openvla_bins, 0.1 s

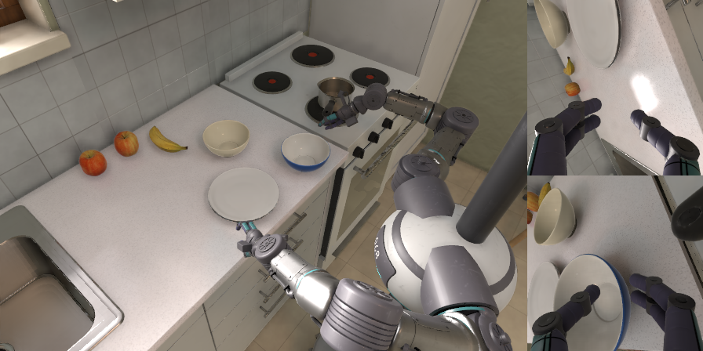R 185 -154 1123, -72 38 59, 63 -2 78, 23, tips 0 -18 96, 8 17 97, -8 17 97. L -47 134 824, -42 -8 91, 2 100 9, 23, tips 0 18 96, 8 -16 96, -8 -16 96. Camera 812, -1 -69 -72

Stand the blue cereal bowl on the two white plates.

127 134 131 128 128 128 72 128 128 128 128 128 128 128 128 128 128 128 128 128 128 128 71 128 128 128 128 128 128 128 128 128
